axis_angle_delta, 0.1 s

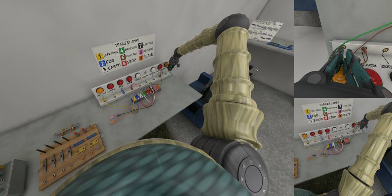R 883 -692 133, 38 -2 -92, 11 99 2, 11. Base. Head -26 49. Camera 121 -36 745, 59 -29 -76, -44 -90 0

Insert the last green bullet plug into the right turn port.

position: 1.5 -0.6 -2.8; rotation: -0.20 0.55 0.81 5.6; gripper: 0.6
base: 0.0 0.0 -0.1
head: 0.1 0.0
